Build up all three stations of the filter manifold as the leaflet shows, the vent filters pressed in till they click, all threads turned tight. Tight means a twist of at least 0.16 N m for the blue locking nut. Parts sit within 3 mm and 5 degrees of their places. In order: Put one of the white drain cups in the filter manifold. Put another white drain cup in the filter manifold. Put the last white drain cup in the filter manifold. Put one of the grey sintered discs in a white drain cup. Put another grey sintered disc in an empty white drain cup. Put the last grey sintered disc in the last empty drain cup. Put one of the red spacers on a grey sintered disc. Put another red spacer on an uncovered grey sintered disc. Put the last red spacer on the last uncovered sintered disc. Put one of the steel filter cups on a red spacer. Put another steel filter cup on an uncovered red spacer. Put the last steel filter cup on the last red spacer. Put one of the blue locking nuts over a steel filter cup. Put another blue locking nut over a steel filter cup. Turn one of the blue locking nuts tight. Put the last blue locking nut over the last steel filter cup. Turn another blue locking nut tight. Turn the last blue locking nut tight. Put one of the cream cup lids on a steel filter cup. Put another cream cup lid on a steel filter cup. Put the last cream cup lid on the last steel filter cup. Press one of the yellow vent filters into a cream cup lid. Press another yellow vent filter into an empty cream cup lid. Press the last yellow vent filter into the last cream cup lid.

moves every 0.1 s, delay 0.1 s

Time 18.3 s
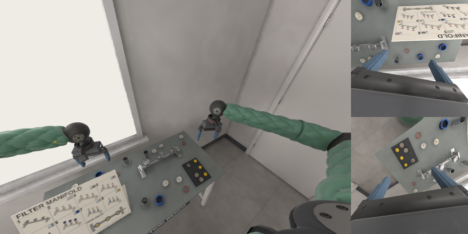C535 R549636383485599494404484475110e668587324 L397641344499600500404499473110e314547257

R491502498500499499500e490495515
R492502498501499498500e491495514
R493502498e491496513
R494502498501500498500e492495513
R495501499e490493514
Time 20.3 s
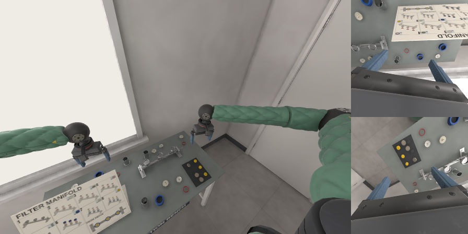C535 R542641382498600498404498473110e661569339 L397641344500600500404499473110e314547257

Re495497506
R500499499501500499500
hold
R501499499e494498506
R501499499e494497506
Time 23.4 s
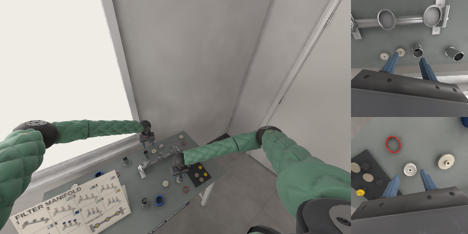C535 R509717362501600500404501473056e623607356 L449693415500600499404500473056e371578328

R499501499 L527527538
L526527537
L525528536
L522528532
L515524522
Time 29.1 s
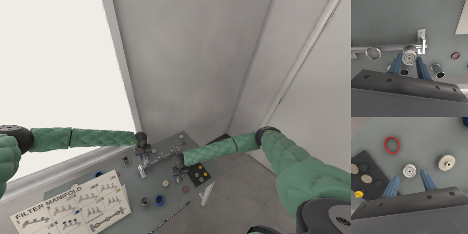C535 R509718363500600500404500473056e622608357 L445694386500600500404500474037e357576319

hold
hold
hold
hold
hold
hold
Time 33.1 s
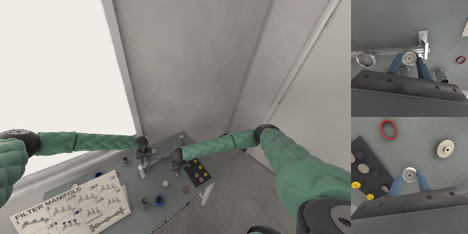C535 R506713372500600500403500474037e621606358 L446703385500600500404500474049e360581319

R488473547e481487515 L481484497
R488473549 L467487495500498500500
R488474547 L455492493
R489475546 L449497491500498499500e475496477
R490476545 L447499488500497500500e475497475
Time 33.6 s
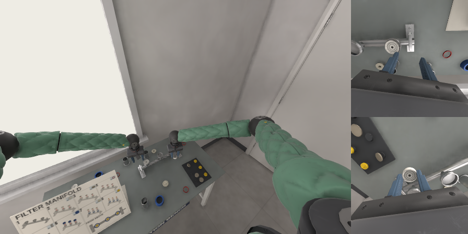C535 R500699399500600499403500474037e614598365 L430696383500600500404500471056e350575312

R490481541501499500500 L448498486500497500500e475497473
R492490531 L449499484500497500500e477499473
R495499520 L449499484e479498474
R498503510 L449499483500498500500e479498472
R501503502 L450498483500497500500e482499474
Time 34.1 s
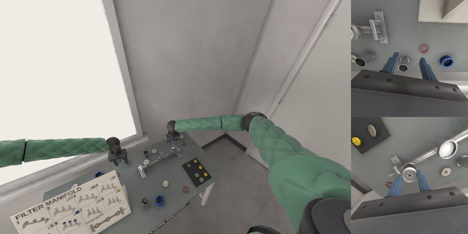C535 R497694417500600500404500473037e606594369 L399696375501600500406501466056e332571291

L450498482500497501500
R501500499 L450498482500497501500
L450499481500497500500
L449499482500498500500
L449499482500498500500e489499477
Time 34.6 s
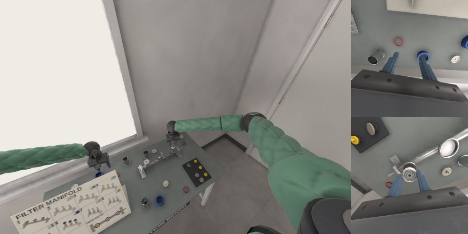C535 R497695417500600500404500473037e606595370 L374697366501600501408501461056e323569276

L451499483500497500500e491498480
L451499482500497501500e492501480
L451499481500497501500e493503481
L451502482500498500500e495504485
L451507482500498500500e496507486
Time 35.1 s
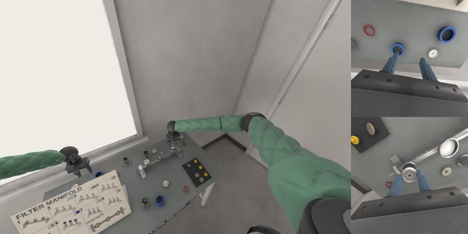C535 R497695418500600500404500473037e607595370 L346697357501600501410501457056e316567259

L456516484500497500500e499510494
L459524486500497501500
L470530490500498501500
L480535492500498501500
L491529496
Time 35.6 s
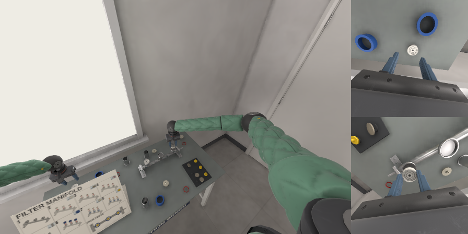C535 R497695418500600500404500473037e607595370 L324712350501600500412501452056e315573253

L498519498500499500500
L501509499
L501504498
hold
hold
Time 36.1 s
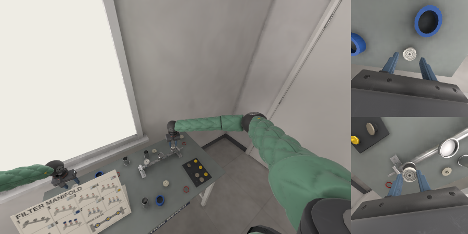C535 R497695418500600500404500473037e607595370 L323719349501600500412501452056e316577255

hold
hold
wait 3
R503499499 L502497500
L503497500
R503499500
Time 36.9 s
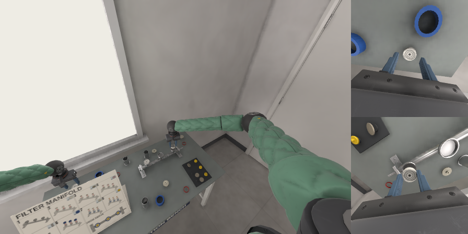C535 R498695418500600500404500473037e607595370 L323719349501600500412501452056e316577255

hold
hold
R500503498 L500505498
R500508497 L500511497e507510516
R500511498 L501512498500500501500
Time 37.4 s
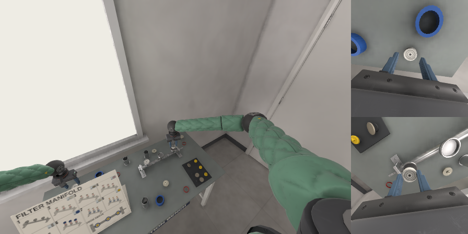C535 R498696418500600500404500473037e607595370 L323720349501600500412501452056e316578255

R501511499 L501508500501500501460
R501510499 L501504499500500500460
R501508498 L501500498500501500460
R501509498
R502513498e487508502 L501498499500500500463
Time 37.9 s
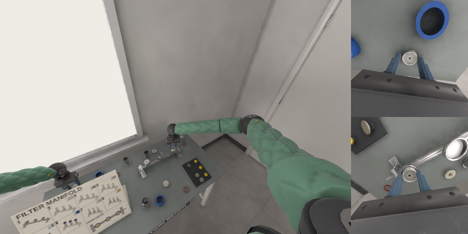C535 R497702418500600501404500473037e605599369 L323725349500600500412501452037e318580258

R502515498 L501498500
R502516499
hold
hold
R502509498
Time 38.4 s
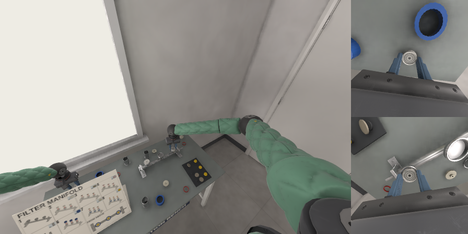C535 R497704419500600501404500473037e604599371 L323725350501600500412501452037e318580260

R502504498
R502500498
R502496498
hold
hold
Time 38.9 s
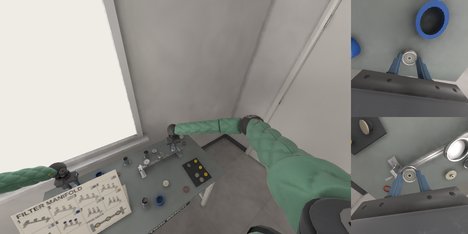C535 R497703417500600500404500473037e605599369 L323725349501600500412501452037e318580258

hold
R502495499
hold
hold
R502496499500500500513 L503491499
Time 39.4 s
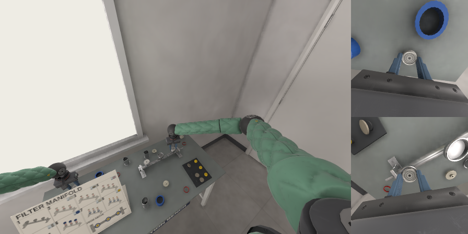C535 R498703417500600500404500473037e606598369 L323725349501600500412501452037e318579257

L507483501
L521480506500501501500
R502494498 L536480512500502501500
R502492498499499500500 L548483516500502500500
R504489497499497500500 L552487517500502500500e511499531
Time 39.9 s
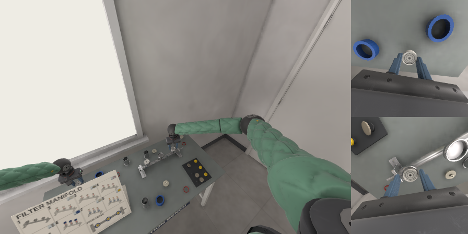C535 R498702417500600500404500473050e606598370 L334717353500600500411500454037e317576258

R512490489500492500500 L552489518500503500500
R522494479500487500500e516493496 L553488518
R529500471500484500500e521494493 L553487517500502500500
R531504468500482500500e523498490 L553487517500502500500
R532508467500481500500e523500489 L553488516500502499500
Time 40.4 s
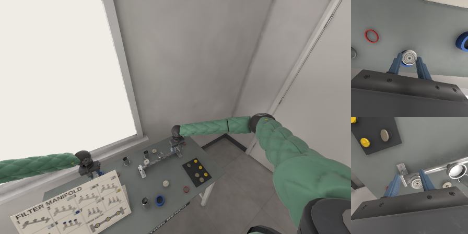C535 R507699407500600500412500453050e615594366 L362711363500600500409500458037e322574271

R532508468500481500500e523499488 L553488517500502499500
R532509469500481500500e522499488 L554489518500503500500
R531509469499482500500e522497488 L553489518500503500500
R532510468499482500500 L553489518500502500500
R531508469500482500500 L551488517500502500500
